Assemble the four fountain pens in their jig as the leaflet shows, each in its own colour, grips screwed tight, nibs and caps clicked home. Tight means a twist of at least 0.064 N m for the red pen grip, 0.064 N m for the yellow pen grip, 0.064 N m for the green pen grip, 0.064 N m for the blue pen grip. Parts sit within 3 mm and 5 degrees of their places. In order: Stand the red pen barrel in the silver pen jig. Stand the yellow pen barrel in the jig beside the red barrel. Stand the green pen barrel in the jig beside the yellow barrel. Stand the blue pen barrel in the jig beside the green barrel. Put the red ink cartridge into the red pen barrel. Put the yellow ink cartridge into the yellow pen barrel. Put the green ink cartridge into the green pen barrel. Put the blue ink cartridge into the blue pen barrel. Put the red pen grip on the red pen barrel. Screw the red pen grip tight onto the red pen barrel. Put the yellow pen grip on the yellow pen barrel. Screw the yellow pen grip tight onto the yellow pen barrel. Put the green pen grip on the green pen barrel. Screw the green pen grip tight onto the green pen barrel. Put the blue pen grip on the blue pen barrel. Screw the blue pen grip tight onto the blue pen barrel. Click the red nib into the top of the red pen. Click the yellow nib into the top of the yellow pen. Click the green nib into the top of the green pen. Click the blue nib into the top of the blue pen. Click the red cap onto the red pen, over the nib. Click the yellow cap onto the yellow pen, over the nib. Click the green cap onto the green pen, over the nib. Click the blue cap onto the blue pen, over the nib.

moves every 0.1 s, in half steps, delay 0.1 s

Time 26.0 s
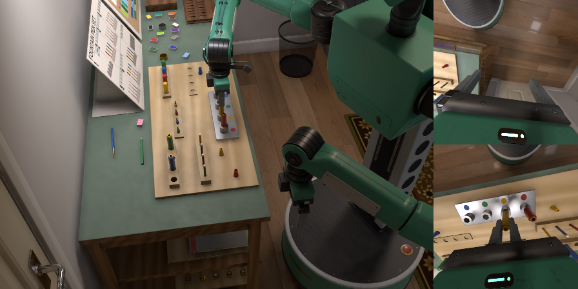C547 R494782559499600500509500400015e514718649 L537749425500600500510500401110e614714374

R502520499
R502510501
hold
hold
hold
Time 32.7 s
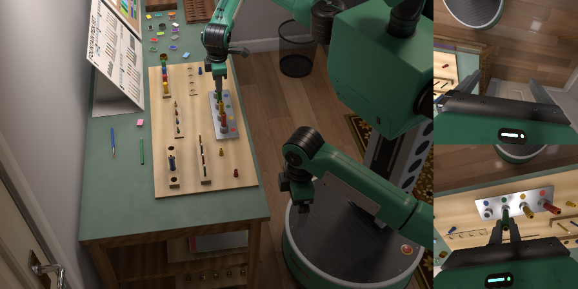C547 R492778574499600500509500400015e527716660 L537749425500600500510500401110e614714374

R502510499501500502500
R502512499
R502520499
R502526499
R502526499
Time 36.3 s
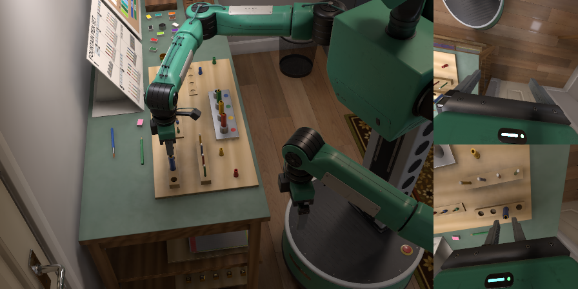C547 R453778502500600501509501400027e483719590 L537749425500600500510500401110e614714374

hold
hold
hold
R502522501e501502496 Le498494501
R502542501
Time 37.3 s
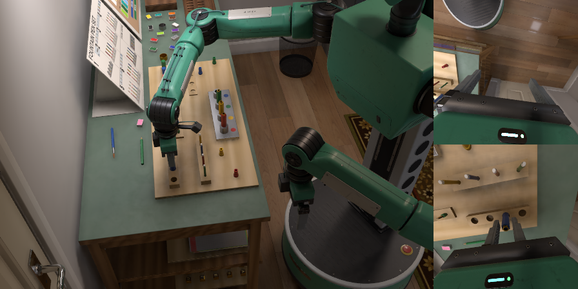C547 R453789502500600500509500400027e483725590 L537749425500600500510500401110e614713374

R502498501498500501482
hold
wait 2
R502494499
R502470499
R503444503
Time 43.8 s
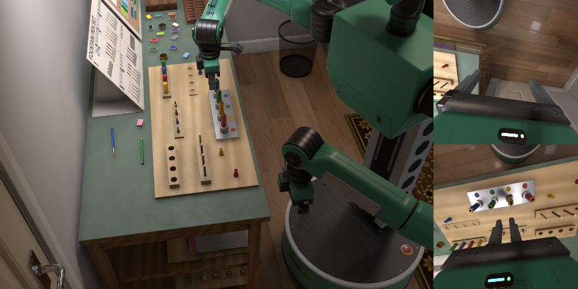C547 R486766560500600500509500400016e513716649 L537749425500600500510500401110e614713374

R487500398e426498409
R487506398e431502405
R487508398
R488512399
R488514399
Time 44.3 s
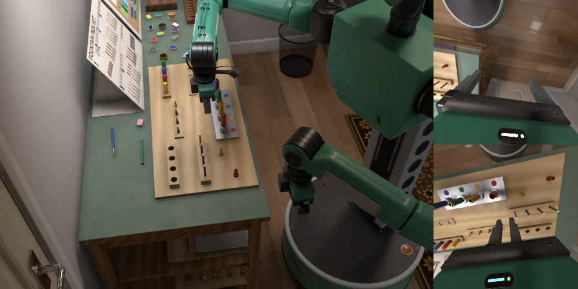C547 R482767533500600500509500400016e494715624 L537749425500600500510500401110e614713374

R488518399
R488528408
R490544420
R493556446
R497562476
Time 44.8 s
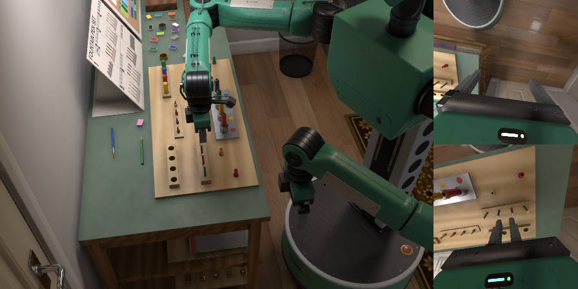C547 R478774508500600500509500400016e485719600 L537749425500600500510500401110e614713374

R501548498
R501524504
hold
hold
hold
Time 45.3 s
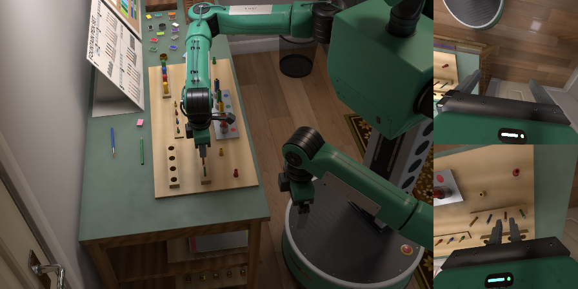C547 R478784504500600500509500400016e484724597 L538749425500600500510500401110e614713374

hold
hold
R501498504
hold
hold
hold
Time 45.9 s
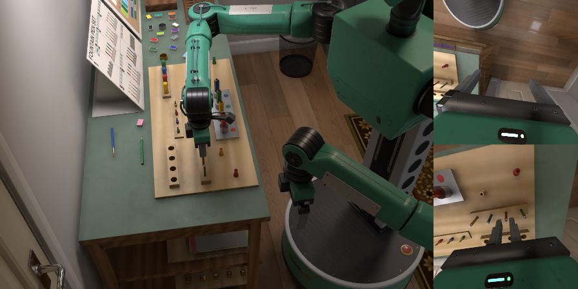C547 R478784505500600500509500400016e484724597 L537749425500600500510500401110e614713374

R502508499e499496496
R504516499e499500496
R502512499
R502506501
hold
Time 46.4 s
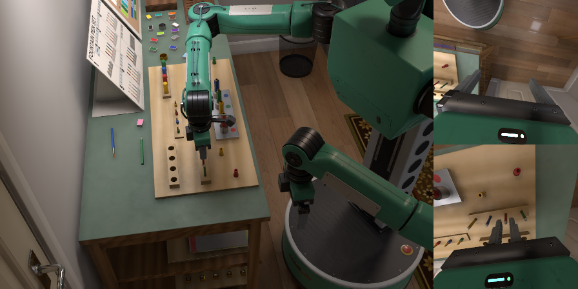C547 R478787505500600500509500400016e484724597 L537749425500600500510500401110e614713374

hold
R502498501500500500484
hold
hold
hold
R501494502
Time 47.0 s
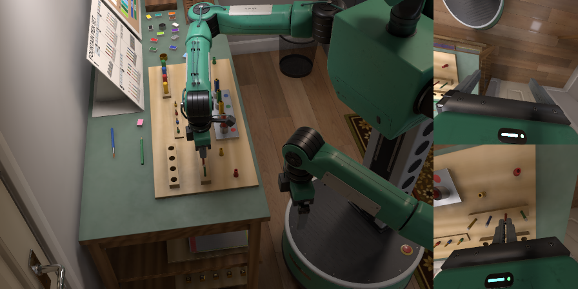C547 R478787505500600500510500400005e484724597 L537749425500600500510500401110e614713374

R501470502
R502444501
R507424510
R513416525
R524422549
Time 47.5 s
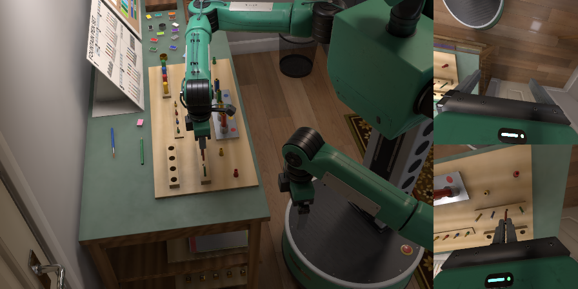C547 R478775506500600500509500400005e484720598 L537749425500600500510500401110e614713374

R532434570
R537442579500500500500e523476573
R538444583e529472573
R538448583
R541454584
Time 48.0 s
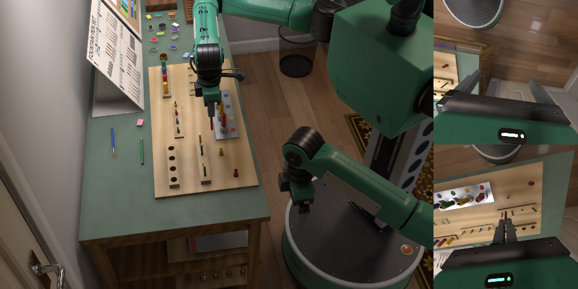C547 R487758525499600499510499400005e490713615 L537749425500600500510500401110e614713374

R541474586
R539500585
R527530559
R514544527
R506534507
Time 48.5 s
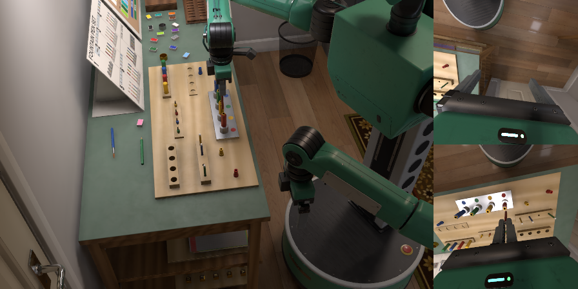C547 R496758544499600499510499400005e501713635 L538749425500600500510500401110e614713374

hold
R502500499
hold
hold
R502502501
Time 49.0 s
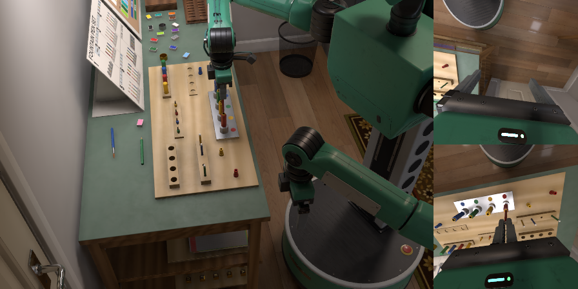C547 R496761544500600499510500400005e502714636 L537749425500600500510500401110e614713374

R502504501502500499500
R504506499
R504506499
R502506499
R502504499
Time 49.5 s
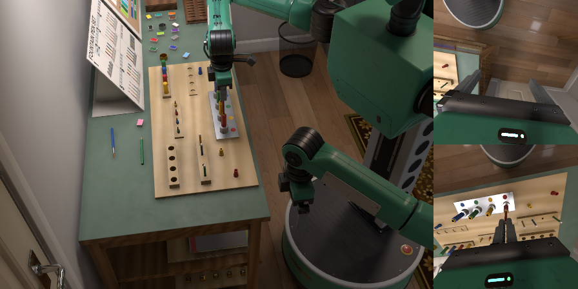C547 R496763544500600500510500400005e502715636 L537749425500600500510500401110e614713374

R502502499
hold
hold
R502516501
R502536501
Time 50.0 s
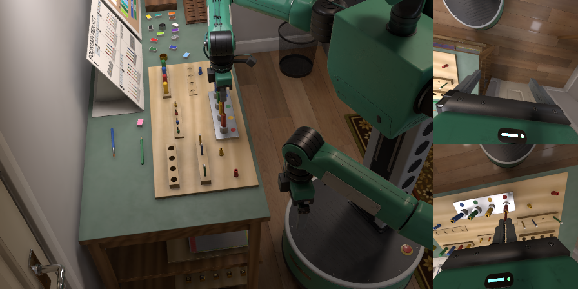C547 R496764544500600500510500400005e502715636 L537749425500600500510500401110e614713374

R502548499
R502550499
R502544499
R502536501
R502524501e499502498
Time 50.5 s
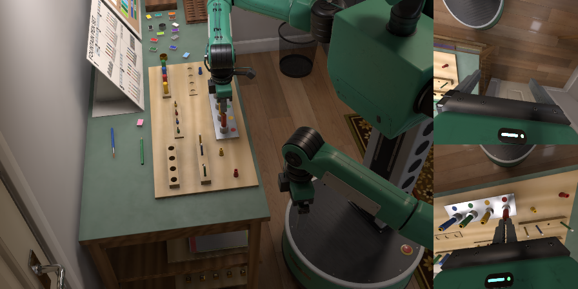C547 R496776544500600501510501400005e502719636 L537749425500600500510500401110e614713374

R502514499e498500499
R502504499e497498497
hold
hold
hold
